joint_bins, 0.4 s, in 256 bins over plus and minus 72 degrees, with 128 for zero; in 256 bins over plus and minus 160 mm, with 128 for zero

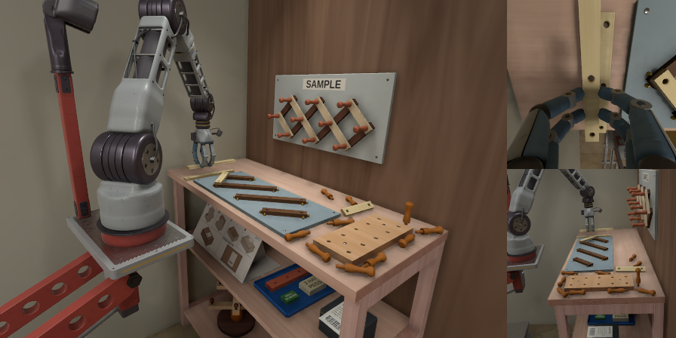R joints -33 26 112 0 41 130, 715 274 53, 0 0 -100, -11 -99 0, 18, tips 18 -17 146, 18 17 146, -18 17 145, -18 -17 145. Torso joints 375. Base. Camera 18 -700 371, 69 67 -28, 70 -71 2

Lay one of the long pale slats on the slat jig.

147 116 146 128 122 82 5 128 128 128 128 128 128 128 128 128 128 128 128 128 128 128 128
